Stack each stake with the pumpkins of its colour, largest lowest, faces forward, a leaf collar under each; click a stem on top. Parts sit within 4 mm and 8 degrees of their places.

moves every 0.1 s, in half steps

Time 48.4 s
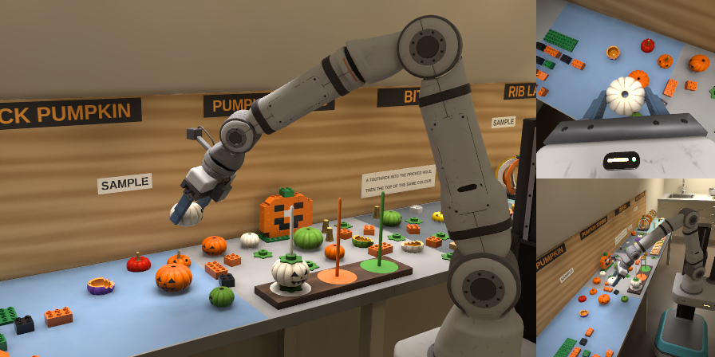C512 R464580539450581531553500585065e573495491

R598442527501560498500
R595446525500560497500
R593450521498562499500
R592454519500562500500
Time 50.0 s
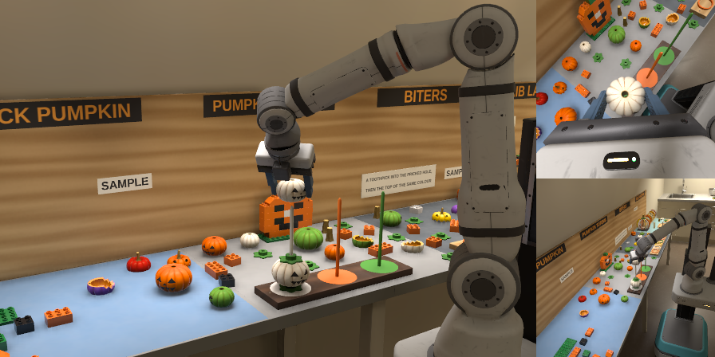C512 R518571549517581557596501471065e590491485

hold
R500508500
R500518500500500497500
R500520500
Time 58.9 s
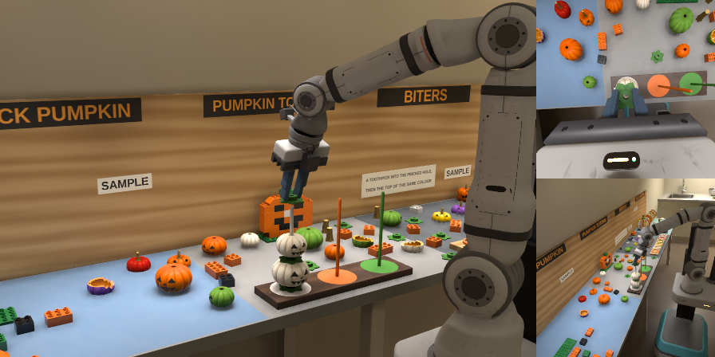C512 R517574549482594530585499553023e600491480

R499524502
R500524500
R500532500
R500546500
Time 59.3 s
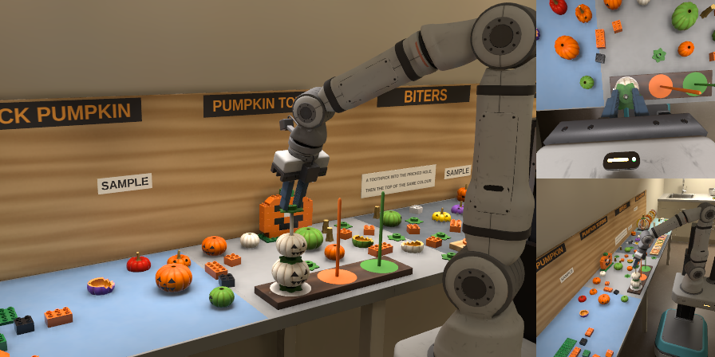C512 R517579549483594530585499553023e598491482

R500558500
R500562500
R500548500
R500528500499500502512
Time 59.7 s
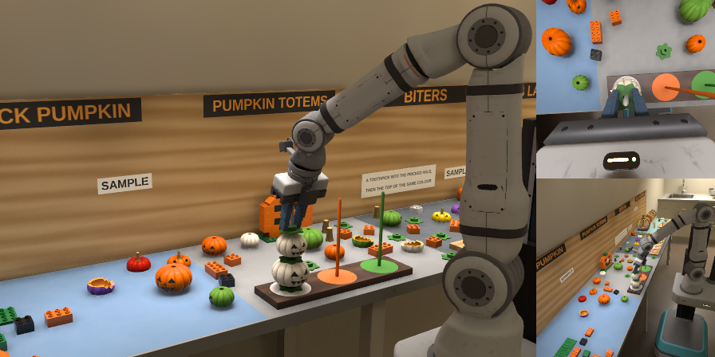C512 R517591549483594530585499553023e594491485

R500510500
hold
hold
hold
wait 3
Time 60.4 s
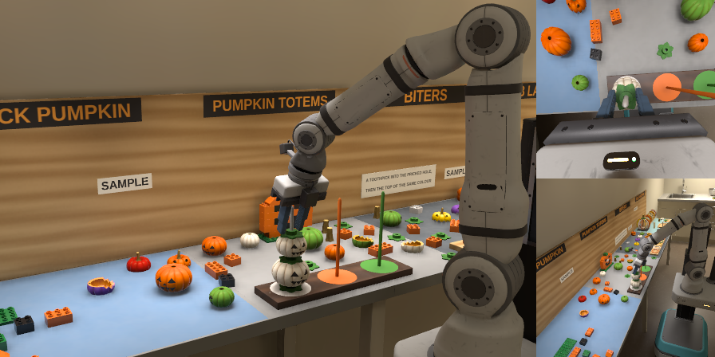C512 R517592549482594529585500553035e594491485

R503484492
R510468485
R518466474
R525474466
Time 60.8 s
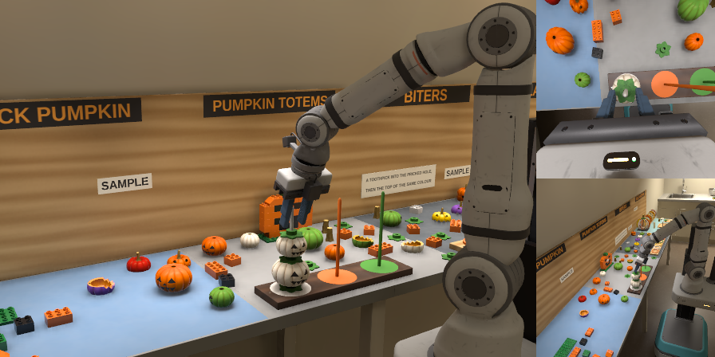C512 R518588547482594529585500553035e598491482

R528486458
R526492457
R520496465
R513496477
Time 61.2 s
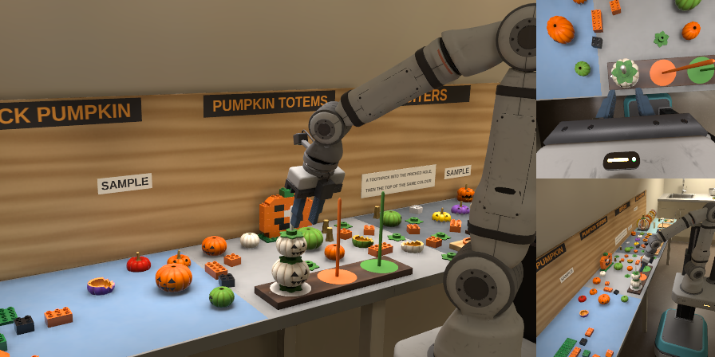C512 R524585538482594529585500553035e607492477

R507498488
hold
hold
hold
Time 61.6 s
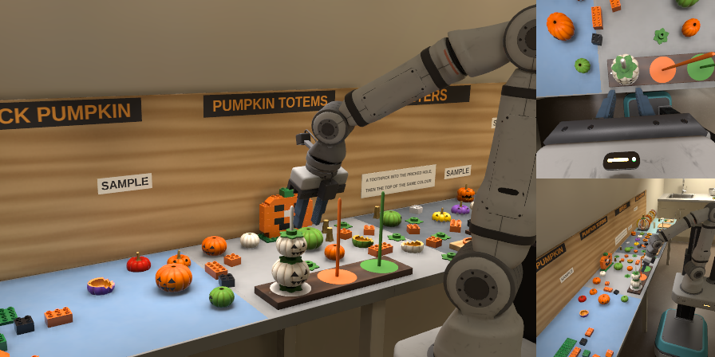C512 R525585536482594529585500553035e609492476

B498500500
B492500500
B484500500
B476500500
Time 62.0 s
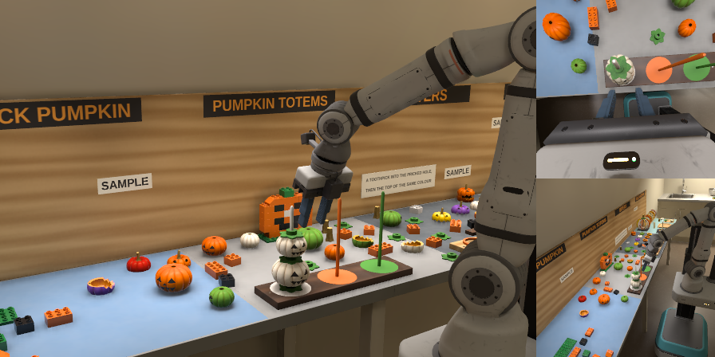C512 R529585539482594529585500553035e611492478

B469500501
B461500501
B455500501
B451500501
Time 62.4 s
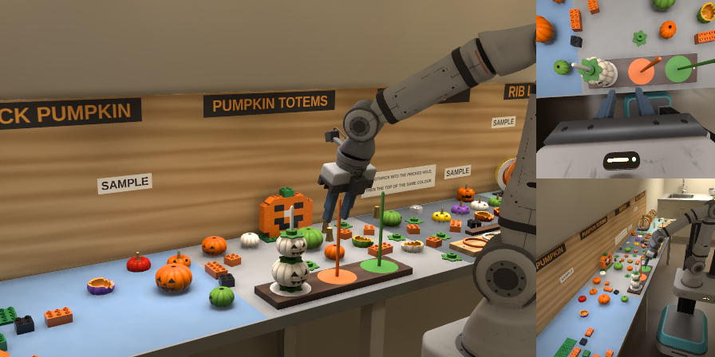C512 R541585546482594529585500553035e625492486

B448500502
B445500502
B444500502
B446500502
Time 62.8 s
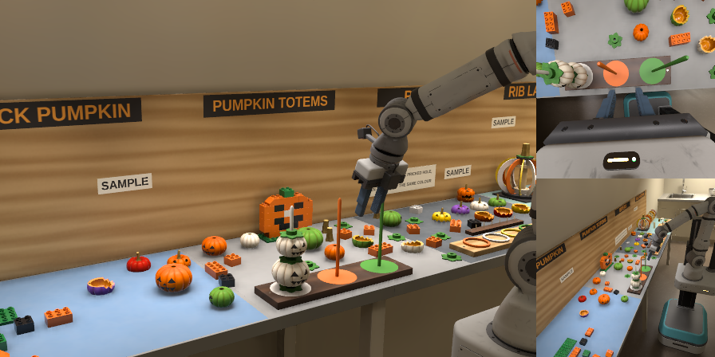C512 R562585560482594529585500553035e644492498

B449500503
B453499503
B458499503
B464499502
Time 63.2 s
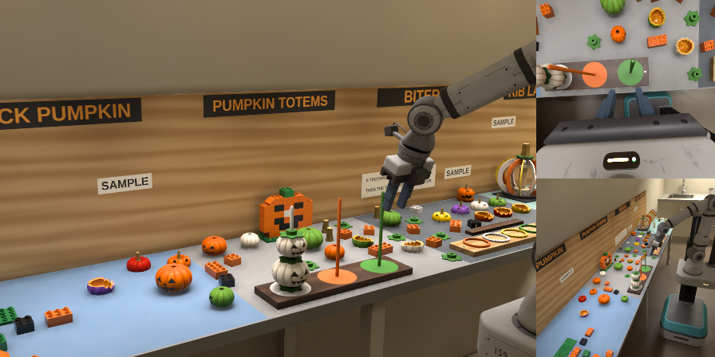C512 R578585569482594529584500554035e660492508

B471499500
B480499500
B489499500
hold
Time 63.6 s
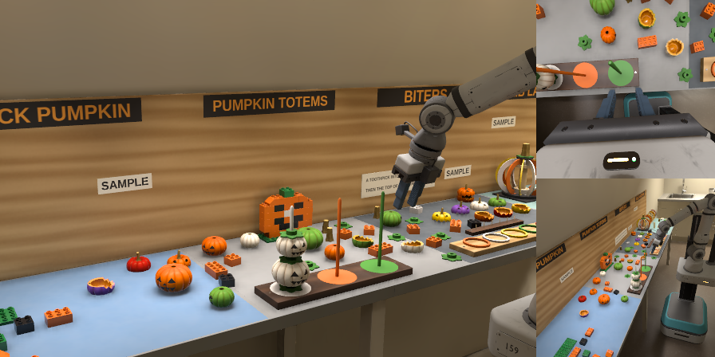C512 R584585573482594529584500554035e668492513

hold
hold
R505480497 B500500500
R511460499500500500503
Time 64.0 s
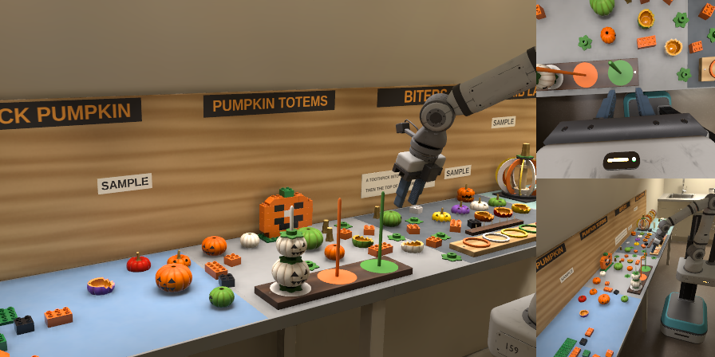C512 R585582573482594529584500554035e669492513

R523448519
R532454546
R536474574502498501500
R536500593503496502500
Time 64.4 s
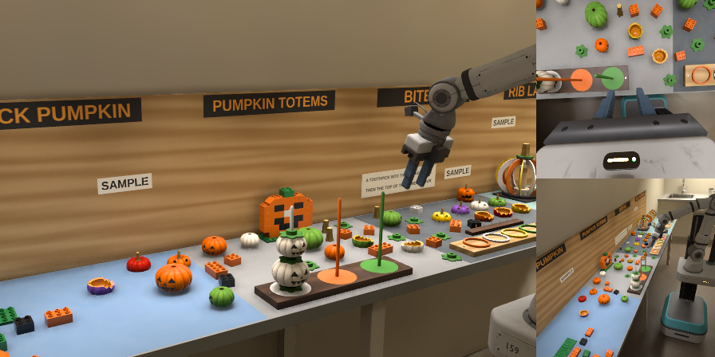C512 R592575584480594529584500555038e671493509

R533520606506496502500
R531532612508496503500
R531538612509496505500
R531538612509496505500
